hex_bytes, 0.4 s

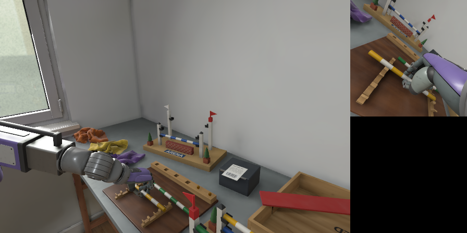R -135 482 628, 13 98 12, 73 -17 66, 10, tips 15 35 122, 23 61 122, 6 59 123, -8 30 74, -17 31 65. Base. Camera 512, -1 30 95, 100 4 0

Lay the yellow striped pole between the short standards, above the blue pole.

80583A6BE800800800FFF8008008008008008008008008008027F57DB8008017F0800800800
